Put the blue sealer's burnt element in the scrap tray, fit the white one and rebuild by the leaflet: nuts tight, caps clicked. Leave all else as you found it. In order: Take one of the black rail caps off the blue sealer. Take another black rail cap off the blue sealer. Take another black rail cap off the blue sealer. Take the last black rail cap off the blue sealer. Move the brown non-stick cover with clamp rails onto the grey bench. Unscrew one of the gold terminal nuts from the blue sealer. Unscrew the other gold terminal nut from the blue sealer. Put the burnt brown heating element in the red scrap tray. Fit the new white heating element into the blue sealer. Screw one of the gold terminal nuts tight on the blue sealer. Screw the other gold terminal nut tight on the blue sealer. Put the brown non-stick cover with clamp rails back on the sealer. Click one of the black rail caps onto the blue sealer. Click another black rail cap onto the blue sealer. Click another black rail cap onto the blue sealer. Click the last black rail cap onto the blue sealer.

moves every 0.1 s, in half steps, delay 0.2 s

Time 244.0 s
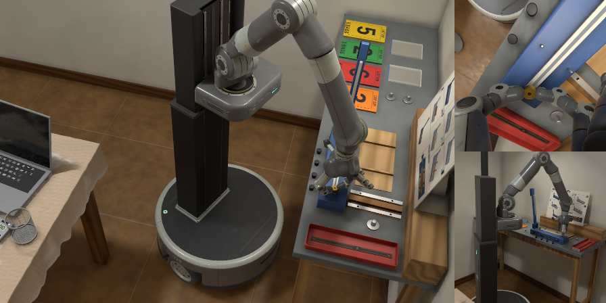C547 R599854539500600499594500534015t500479657i530617664m500517659r470616665e551707577

R500498500500614500500i500492505
R498500499500614500500i500493504r500501499
R498500499498614499500i500493504
R500498500498614499500
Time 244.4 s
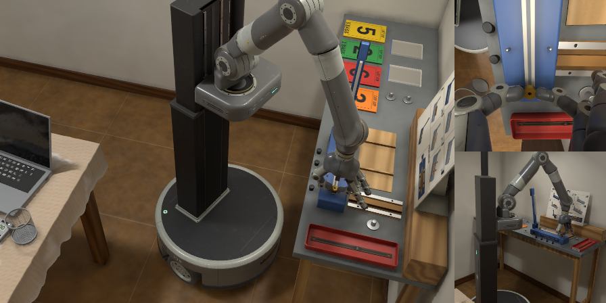C547 R599854539499600500590500457015t500479657i530606671m500517659r470606671e557707582

R500498500500614500500i500495502
R498500499500614500500
R498500499500614500500i500497501e534508536
R500498500498614499500i500497501
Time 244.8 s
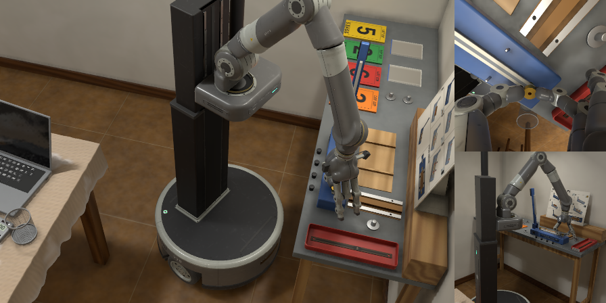C547 R598854539500600500524500403015t500479657i530599675m500517659r470603674e563707588

R500498500498612499500
R498500499500612500500
R498500499500606500500t500506497m500491496r500504498
R500498500500564500500t500502499m500497499r500502499
